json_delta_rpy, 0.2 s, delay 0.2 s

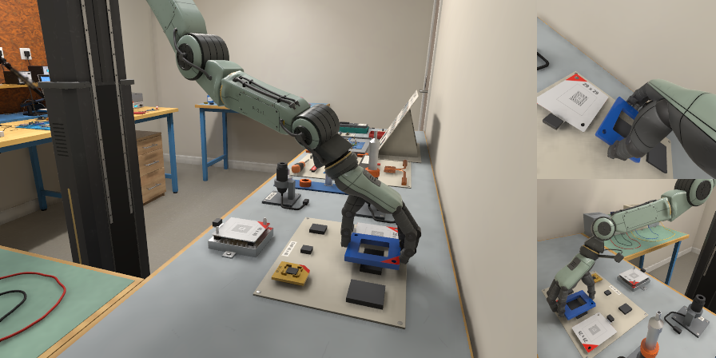R 744 -161 39, 0 0 -100, 100 5 0, 93, tips 22 2 149, 27 115 152, 5 114 150, -16 114 146. Base. Camera 798 -861 381, -35 89 -30, 93 37 0

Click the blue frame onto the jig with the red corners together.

{"arm": {"position": {"x": -36.8, "y": -1.6, "z": 14.5}, "rotation": {"roll": 0.3, "pitch": 0.0, "yaw": 11.3}, "grip": 0.68}}
